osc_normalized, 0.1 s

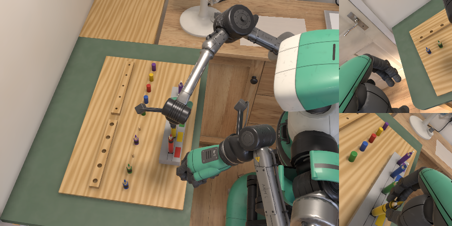R 484 -12 120, 0 1 -100, 5 -100 -1, 8, tips 15 36 124, 24 59 125, 6 59 125, -10 41 57, -21 40 52. L 381 249 279, 0 -1 -100, -99 -15 1, 42, tips 15 -18 124, 23 -75 125, 6 -75 125, -10 -40 66, -21 -39 59. Base. Camera 387 698 1121, 9 -59 -80, -99 -15 0

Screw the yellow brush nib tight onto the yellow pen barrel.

[0.000, 0.000, 0.000, 0.001, -0.001, -0.316, 1.00, 0.000, 0.000, 0.000, 0.000, 0.000, 0.000, 0.000, 0.000, 0.000, 0.000, 0.000, 0.000, -0.002, 0.005, -0.007, 0.000, 0.000, 0.000, 0.000, 0.000, 0.000, 0.13, 0.000, 0.000, 0.000, 0.000, 0.000, 0.000, 0.000, 0.000, 0.000, 0.000, 0.000, 0.000, 0.000, 0.000, 0.000, 0.000, 0.000, 0.000]
